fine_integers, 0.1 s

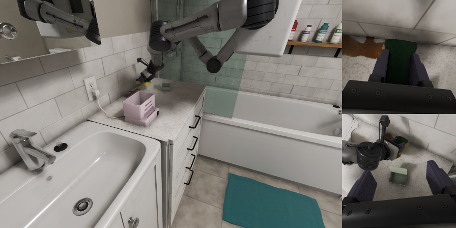R 560 -168 1130, 52 56 -65, 68 -73 -9, 94. L 674 -23 917, 71 0 -70, 0 -100 0, 38. Base. Camera 14 902 1306, 36 -78 -52, -90 -43 1
55958,-16810,112982,-23933,-8871,-10524,9400,67379,-2290,91731,28953,-2,12112,3774,0,0,0

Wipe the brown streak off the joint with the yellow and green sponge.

55946,-16833,112974,-23936,-8872,-10521,9400,68760,-2138,89416,28875,-22,12371,3504,-7,1,0
